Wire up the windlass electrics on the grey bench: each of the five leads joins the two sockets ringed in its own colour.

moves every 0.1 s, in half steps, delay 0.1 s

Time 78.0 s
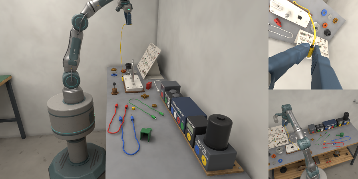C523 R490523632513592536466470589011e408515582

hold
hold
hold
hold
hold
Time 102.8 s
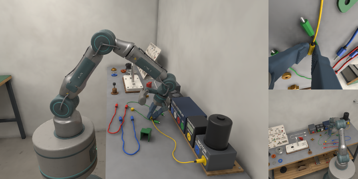C523 R523641481466592519406469485012e464530471

hold
R498500500500500500496
hold
hold
R498498506
R497496512
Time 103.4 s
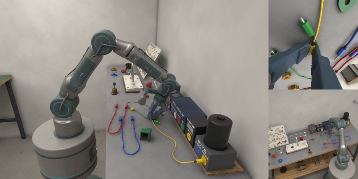C523 R523641481466592519406469485012e464531471

R497496516
R495498516500500498510
R495498510500500498508
hold
R498498500
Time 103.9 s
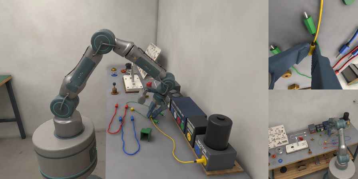C523 R522641484467592519406469485012e463530473

hold
hold
R496498500
R497498492
R497498486
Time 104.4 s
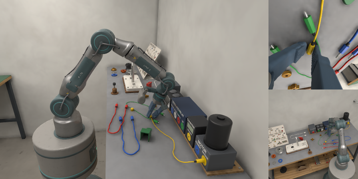C523 R522641484467592519406470485020e463530473

R499500490
R500500496
hold
R500500500500500502489
R500502500
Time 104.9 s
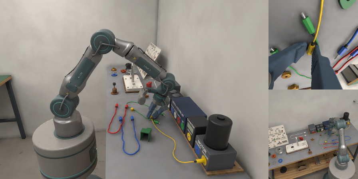C523 R523641482467592519406470485019e463530472

hold
hold
hold
R498498500500500498495
hold
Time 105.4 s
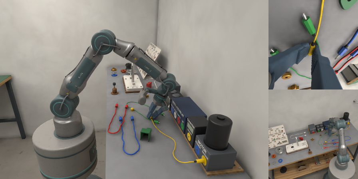C523 R523641482466592519406469485012e464531472

hold
hold
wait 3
R498498500500500500510
R498498500500500500509
hold
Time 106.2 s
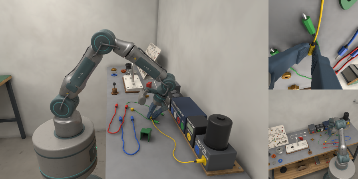C523 R523641482467592519406469485012e464530472

hold
hold
R496502500
R494502500
hold
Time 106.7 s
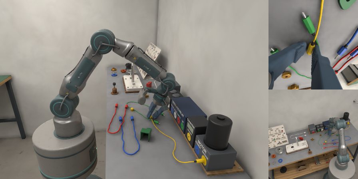C523 R523641482467592519406470485020e464530472

R496502498
R497502490
R497502486
R497502488500500502500
R496502494
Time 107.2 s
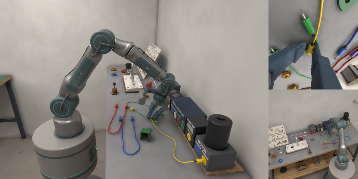C523 R523640481467592520406470485021e463530471

hold
hold
hold
hold
R496500498
R496498496
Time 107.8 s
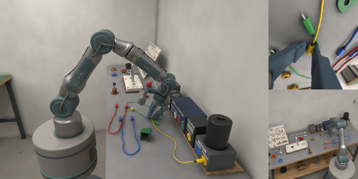C523 R523640481467592520406470484021e464530471

R497498492
R499498490
R498498494
hold
R498500500
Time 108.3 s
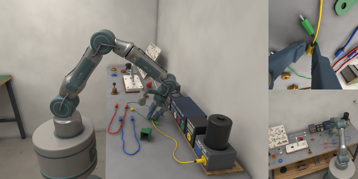C523 R523640479466592520406469485021e464530470

R500500500498500500487
R500502500
hold
R500500500
hold
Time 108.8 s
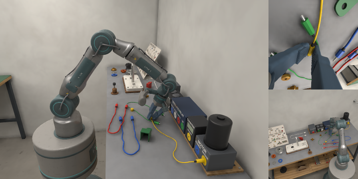C523 R523641479466592519406469485012e464530471

R498498500500500500495
hold
hold
hold
R498480500
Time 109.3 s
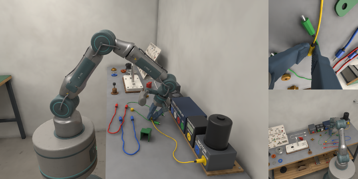C523 R523641479466592519406469485012e464530471

R500460498500502500500
R503440484502516500500
R508432466502530500500
R511442448502544500500
R515460439502554500500
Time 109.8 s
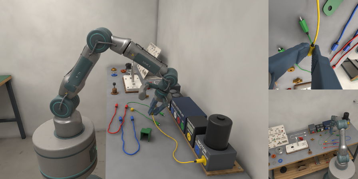C523 R524630476469592523405469496012e459527468

R524478436504558499500
R534486438502558500500
R547494442502558499500
R557500444501558497500
R561504443501558497500
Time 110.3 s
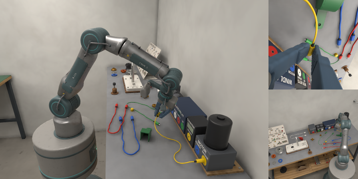C523 R533624459486591538416468544012e458528458

R558504441500558497500
R545504435501558496500
R532502429501558496500
R522502422500558496500
R516504422499554497500
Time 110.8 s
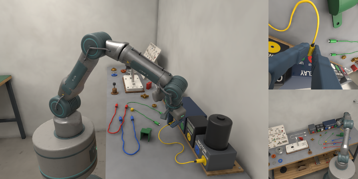C523 R547625441510591541452468581012e459531450

R522516435499544497500
R531528456498534498500
R531530478498520498500
R524522496
R512510503
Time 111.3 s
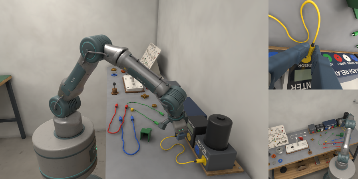C523 R554631426525590535484468593012e461533444

hold
hold
hold
R504498502
R508496504498502502500
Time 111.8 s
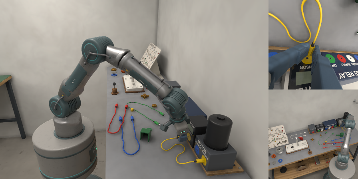C523 R556633426526590534484469594012e462534444

R512496505
R512496505
R512498503
R514496503
R516496503500500498500
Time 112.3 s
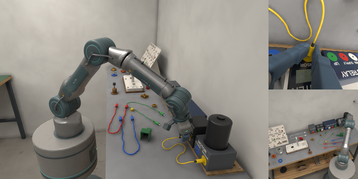C523 R559632426525591534485469594012e464536444

R520498503
R524498503
R522498505
R522498505
R520498505
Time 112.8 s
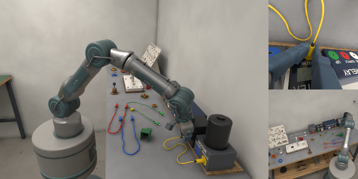C523 R561632426524591534485469594012e467538443

R514498503
R506498502
R500498502
R496498502
R494498502
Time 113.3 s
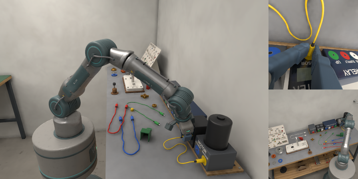C523 R561632426525591534485469594012e466537443

hold
hold
R496498504500500500513
R496494504
R490480501
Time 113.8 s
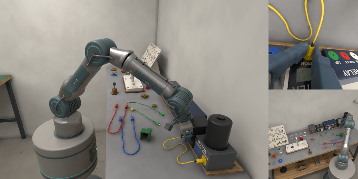C523 R560633427526591534485469594023e465537444

R482462501
R470440502500502500500
R457424510500508502500
R444428539500524502500
R436442570500540504509
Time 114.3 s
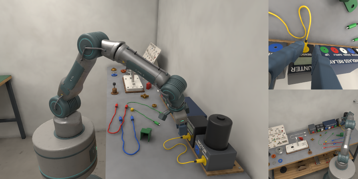C523 R553619428527591532490469595025e457530447

R431454590500548504500
R433460595500552504500
R437464594501552506500
R439466590502550506500
R447470578502544504500
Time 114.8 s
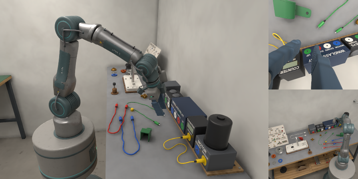C523 R535608452536592518535469589034e430515465

R456476564502536503500
R468482546504528502500
R479488531503518500500
R487492516501508502500
hold
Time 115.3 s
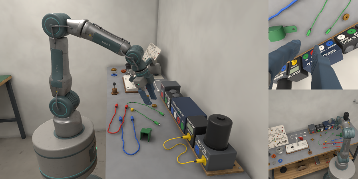C523 R526603466538592509558469575034e413512473

hold
hold
R505506512500504500500
R513514523500508500500
R521526538500512500500
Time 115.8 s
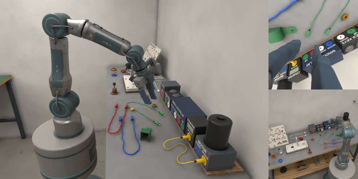C523 R527604467537592508560469574034e413512473

R528534551500516500500
R536544563501520499500
R541552570500524497500
R540558568500524497500
R536558562501520498500
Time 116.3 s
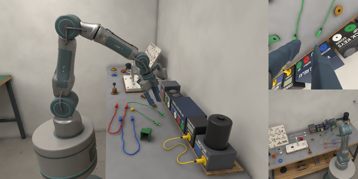C523 R536616483538592501572469562034e425514475

R527552548501516498500
R517548532501510498500
R507538516501506498500
R501526505
R498512499
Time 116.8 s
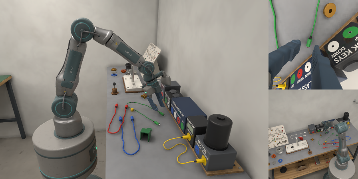C523 R542630493539592497579469553034e439518480

hold
R498498499
hold
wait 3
R499496497
hold
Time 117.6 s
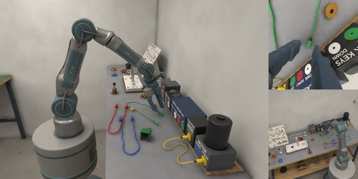C523 R542631493539592497578469553034e440518480

hold
hold
R500510500500500500487
R503522502
R505532503499500502500
R506536501
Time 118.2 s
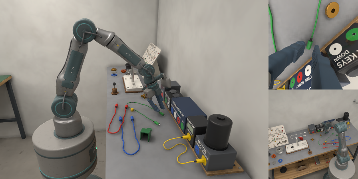C523 R543634493539592497579469553021e442519480

R504528500
R502520501
R498510499
R497506498
R497504498502502501487
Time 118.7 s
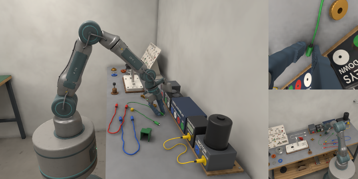C523 R544640493538592496579470553020e447521481

hold
R497504498500500500500
hold
hold
hold
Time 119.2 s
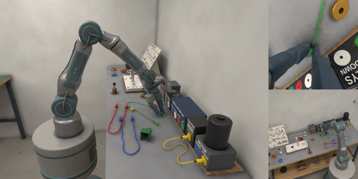C523 R544641493538593497579470553011e447521481

hold
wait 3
R497482501
R498462503500498500500
R496436519500494500500
R491420536500488500500
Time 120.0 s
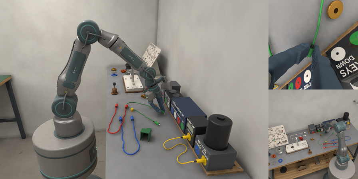C523 R544636494538593497579470554011e445520481

R487410557500482500500
R486406571500476500500
R484408581500474500500
R482412587503472500500
R483414590503470500500
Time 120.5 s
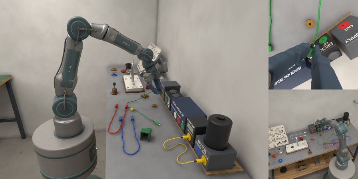C523 R540612512538592504566470569011e433516482

R482416590501470501500
R483412586501470501500
R485408581502468499500
R489398568502468499500
R494392552503468501500
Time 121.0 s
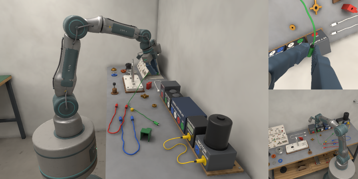C523 R536588535536592514544470585011e428515484

R504386519503468501500
R512396485503468501500
R514450452503468501500
R512518434500466500500
R504574443500472500500
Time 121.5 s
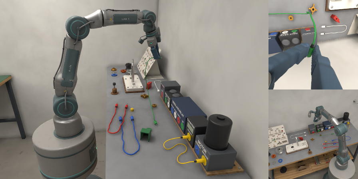C523 R538567534529592526516469594011e431516484

R495604460500480500500
R491618471498484500500
R490618473498484500500
R491616475500486500500
R492616474500486500500
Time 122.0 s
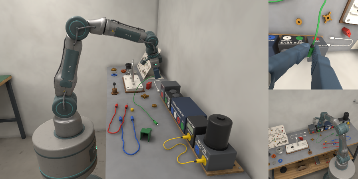C523 R538596524523592531498469595011e432516481

R497614476500486498500
R504610480500488498500
R510594486500492500500
R516574491500494500500
R518550497
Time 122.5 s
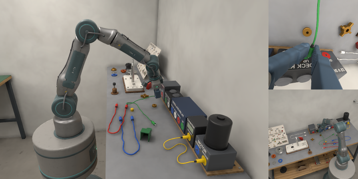C523 R539626520520592534487468594011e443519481

R518530499
R510512501
hold
hold
hold
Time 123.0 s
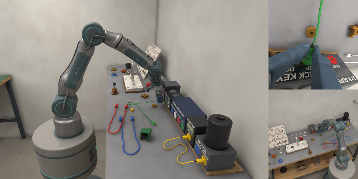C523 R542632520520592534487469594011e450522482

hold
R500498502500498498500
R502500504498498496500
R506500504
R512498503500500498500
R516496501
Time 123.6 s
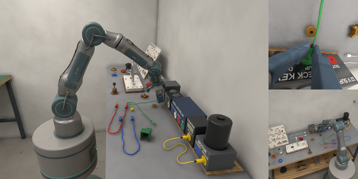C523 R543633520521592533485470594011e450523483

R516496501
R516496501
R518496501
R524498502
R526498502
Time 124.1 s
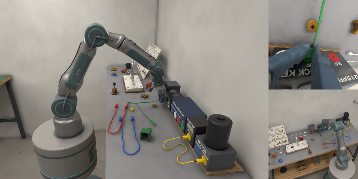C523 R547632521520592533485469594011e454524483

hold
hold
R510500501
R500500500
R494502500
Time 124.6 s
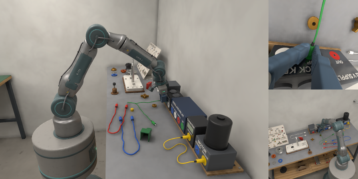C523 R548632521520592533485469594010e455525483

R488500499
hold
hold
R494498498500500500515
R496496498
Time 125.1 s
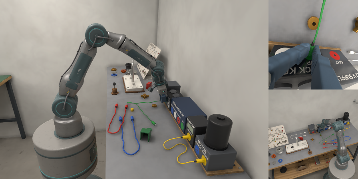C523 R548632521522592533485469594010e453524483

R488482499
R476466498
R466444496
R463434487500504500500
R466448464500524502500
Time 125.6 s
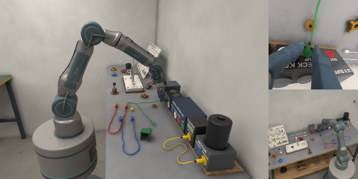C523 R544626521522592533485469594025e447521482

R473472440500544502509
R481490432500554502500
R484498429500554502500
R487502431500554500500
R486504431500554500500
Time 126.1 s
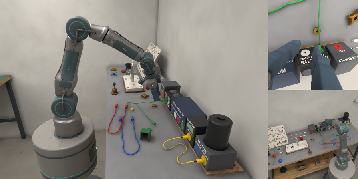C523 R538619506532592524521469593034e433516478

R485506432498554501500
R487506429498556501500
R487506431498556501500
R487506431500554500500
R485506433500552500500
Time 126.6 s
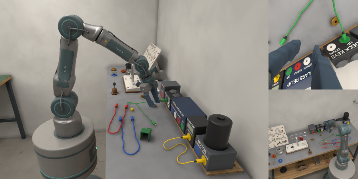C523 R534621487539592505565469569034e427514476

R486508435499550502500
R489510444499544502500
R490514455498536499500
R490516470498524499500
R493518483500514500500
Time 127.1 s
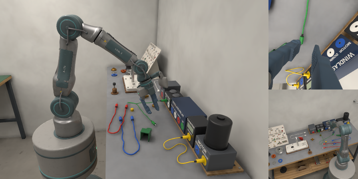C523 R532624471537592489588469536034e427514475

hold
R499502498
hold
hold
R496508501500498500496
R492520500498494500487
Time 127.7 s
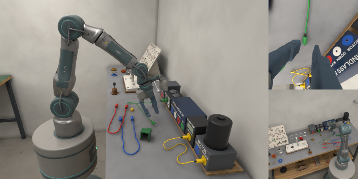C523 R531627469536592487590469530034e428514474

R490534498498488500500
R490542497500484500500
R492542498500488500500
R496536499500494500500
R498526499
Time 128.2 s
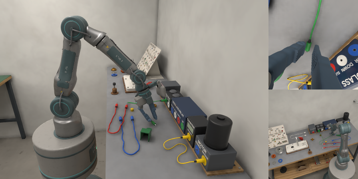C523 R529636468537592490587469539021e432515474

R501516498500498500500
R498508499
R496504499
R496504499500500500487
R498504499
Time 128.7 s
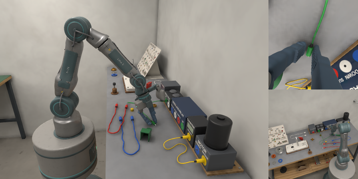C523 R529640468537592490586469541020e435516474

hold
hold
hold
R498500499500500500496
R498500499500500500504
